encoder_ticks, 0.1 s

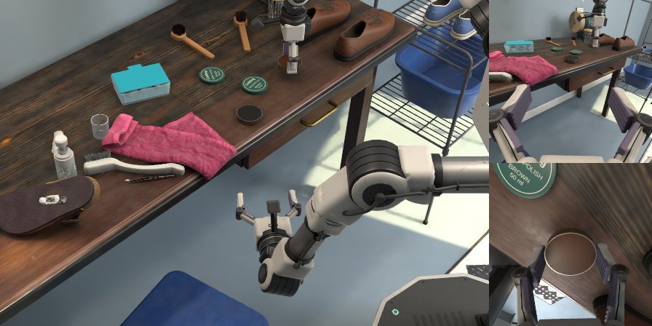R joints 134 59 96 -64 -41 7, 453 -569 46, 0 1 -100, 0 -100 -1, 63. L joints 93 -8 71 97 -87 -158, 589 -44 88, -1 -100 0, -100 1 0, 96. Torso joints 663. Camera 788 1059 1249, -10 -72 -69, -99 11 3
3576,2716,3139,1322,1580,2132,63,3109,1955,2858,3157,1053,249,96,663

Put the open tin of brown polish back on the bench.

3510,2692,3121,1344,1639,2121,54,3109,1955,2859,3156,1052,248,96,663
